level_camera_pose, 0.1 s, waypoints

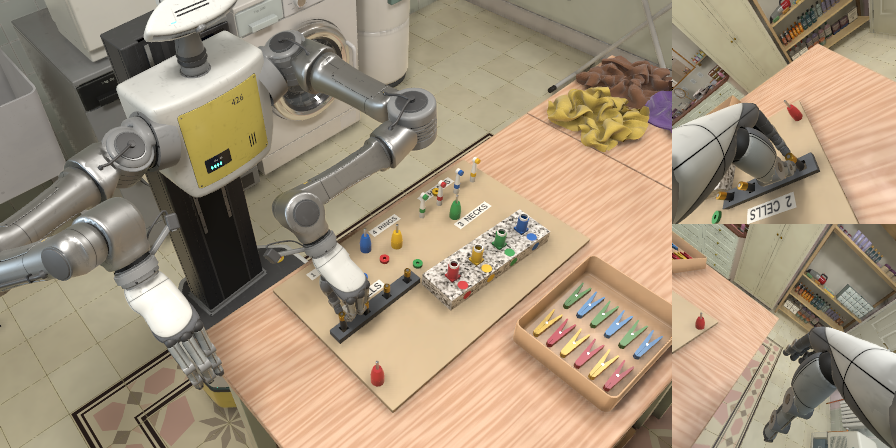R -278 827 515, 0 100 0, 64 0 -76, 104, tips 9 -10 133, 25 112 135, 7 113 135, -11 113 131. L -43 996 686, 0 100 0, -74 0 67, 2, tips 16 -36 134, 17 -61 135, 7 -47 78, -11 -43 69. Base. Camera 1076, -4 73 68, 100 6 0
R431707379500600500564500424104t500500500i500500500m500500500r500500500 L489749421500600500426500567002t500500500i500500500m500500500r500500500 B500500500

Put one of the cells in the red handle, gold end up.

L517734434500600500427500568000t501494498i500504499m500500494r500499495
